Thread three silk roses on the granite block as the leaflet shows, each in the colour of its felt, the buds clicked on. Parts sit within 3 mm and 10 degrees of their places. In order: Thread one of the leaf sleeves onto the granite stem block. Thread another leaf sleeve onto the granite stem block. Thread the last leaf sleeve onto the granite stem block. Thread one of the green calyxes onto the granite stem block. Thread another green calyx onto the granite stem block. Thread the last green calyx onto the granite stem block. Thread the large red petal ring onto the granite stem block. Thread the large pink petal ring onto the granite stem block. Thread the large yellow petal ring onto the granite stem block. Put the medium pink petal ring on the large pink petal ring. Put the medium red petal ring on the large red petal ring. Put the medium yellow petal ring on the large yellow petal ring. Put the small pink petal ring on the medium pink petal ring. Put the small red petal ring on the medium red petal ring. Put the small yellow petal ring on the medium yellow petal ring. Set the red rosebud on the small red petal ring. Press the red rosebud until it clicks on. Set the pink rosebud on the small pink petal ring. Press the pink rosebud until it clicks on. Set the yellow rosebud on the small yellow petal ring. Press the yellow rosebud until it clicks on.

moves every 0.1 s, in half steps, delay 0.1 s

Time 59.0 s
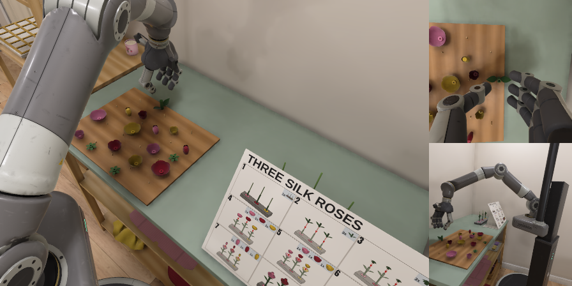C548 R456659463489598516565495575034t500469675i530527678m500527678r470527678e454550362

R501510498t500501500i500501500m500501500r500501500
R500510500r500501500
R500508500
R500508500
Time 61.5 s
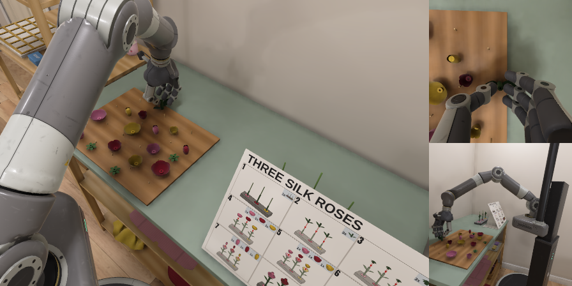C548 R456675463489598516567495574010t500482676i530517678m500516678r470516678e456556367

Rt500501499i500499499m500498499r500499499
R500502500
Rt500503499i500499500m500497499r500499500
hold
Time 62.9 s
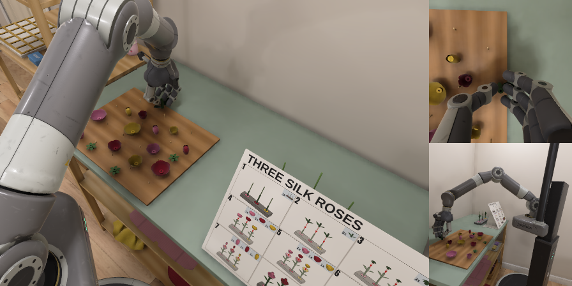C548 R456674463489598517567495574008t500484676i530513678m500515678r470512678e456556366

R521446481500490500500
R539444462500478500500
R556448445500472500500
R565456437499470502500t500503499
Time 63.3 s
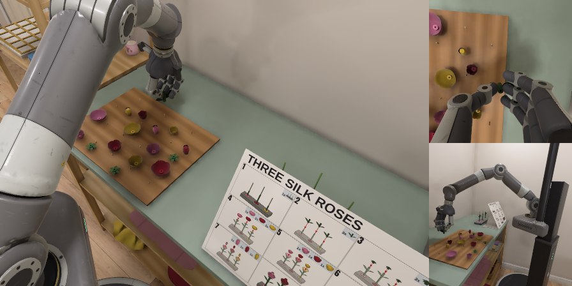C548 R461662459488598516560494579008t500484676i530513678m500515678r470512678e458549360

R569462436499470502500m500496499
R571466434499470502500
R569466433500470500500i500499500r500499500
R569468433498470499500t500503499
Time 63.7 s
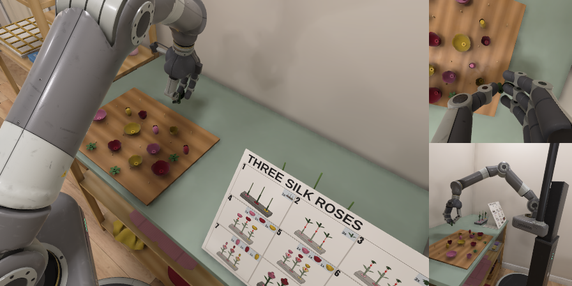C548 R476653445485598513541494591007t500484675i530513678m500515678r470512678e467543349

R572470433497472500500
R571472434499472502500
R572472433499470502500
R572472433498470499500
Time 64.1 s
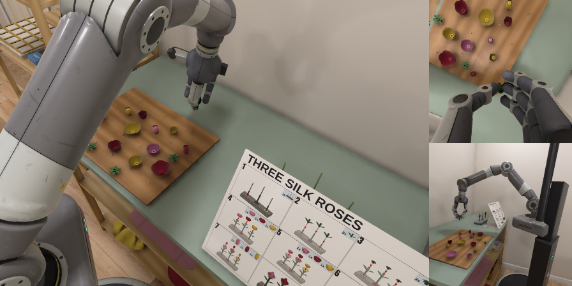C548 R492647430482598510519494598007t500484675i530512678m500515678r470511678e473539338

R572474433498470499500
R572474433499470502500
R572476433499472502500
R572476433500472500500
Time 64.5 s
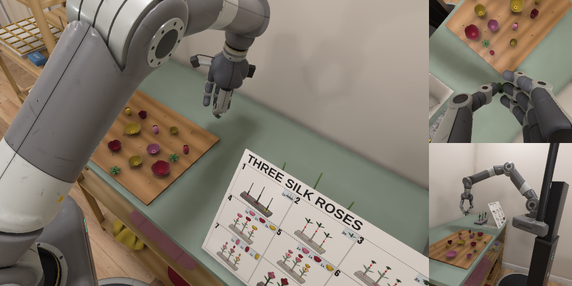C548 R508640415481598505496494600007t500484675i530512678m500515678r470511678e478537330

R569476433498470499500
R571476431498470499500e526508469
R571478434499470502500
R573478431499470502500
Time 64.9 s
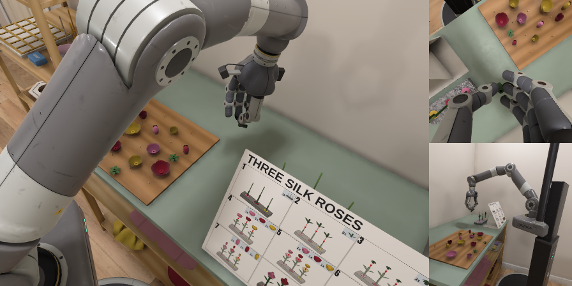C548 R524635400480598501474494596007t500484675i530512678m500515678r470511678e483537322

R572478433498470499500
R569480433498470499500
R572482432498472499500
R573484431498472499500
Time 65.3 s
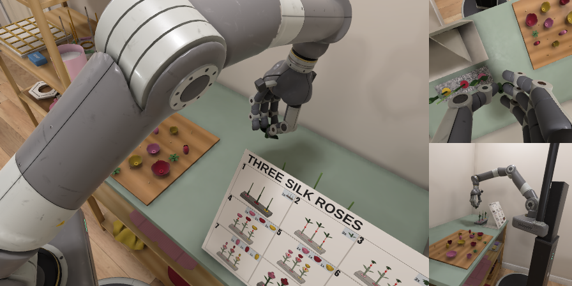C548 R540630384480598496452494588007t500484675i530512678m500515679r470511678e488540317

R572484430500470500500
R571486431500470500500
R569490436498472499500
R564496439498474499500
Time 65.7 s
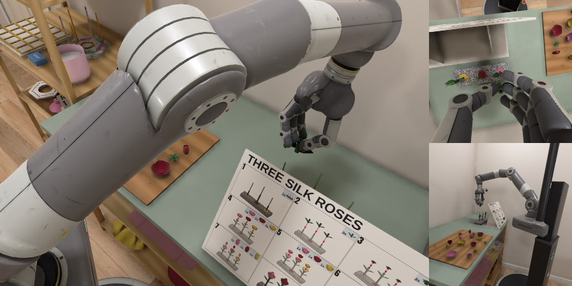C548 R557626369482598492434494575007t500484675i530512678m500515679r470511678e493544313

R550504453500478500500
R533512467500484500500
R516510484
R503504497498498499500
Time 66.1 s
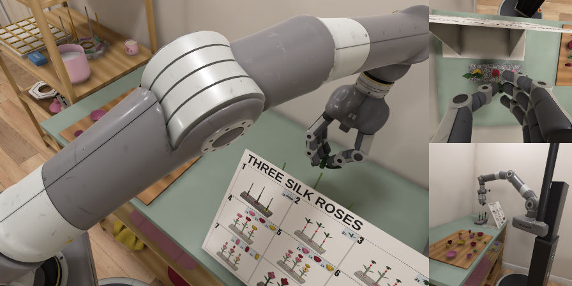C548 R568627358483598489422494563007t500484675i530512678m500515679r470511678e498548311

hold
hold
R501506498
R500512497m500495498
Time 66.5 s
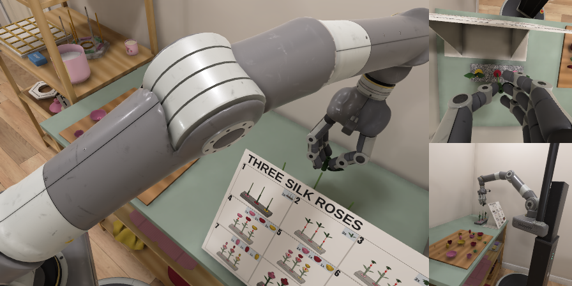C548 R568628358484598488422494562007t500484675i530512678m500515679r470511678e498549311

R498516499
R500516500
R500512500
hold
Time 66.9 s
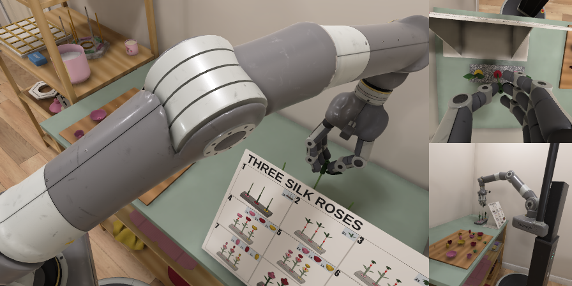C548 R568631357484598488422495562007t500484675i530512678m500514678r470511678e499549311

hold
hold
R500528500
R500560497
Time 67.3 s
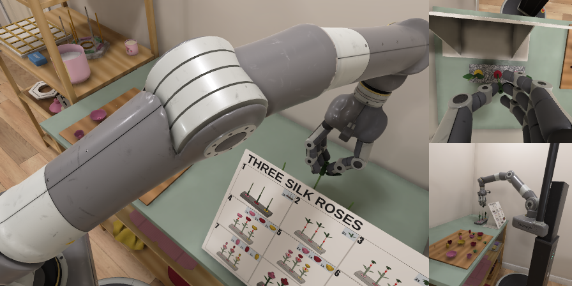C548 R568631357484598488422495562007t500484675i530512678m500514678r470511678e499549311

R500574497
R501568498
R501552498
R501534498
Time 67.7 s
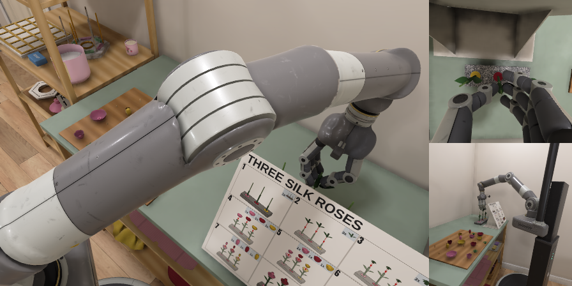C548 R568646357484598488422494562007t500484675i530512678m500514678r470511678e502553310

R500516497
R500504500
R500500500
hold
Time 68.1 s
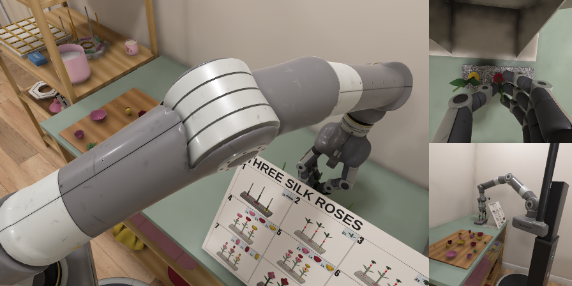C548 R568651357484598488422494562007t500484675i530512678m500514678r470511678e503554310

Rt500502500m500496499
R500498500t500501500m500499500
Rt500499500i500501500m500501500r500501500
R500496500t500498500i500503500m500502500r500503500
R500494500t500496500i500504500m500503500r500504500
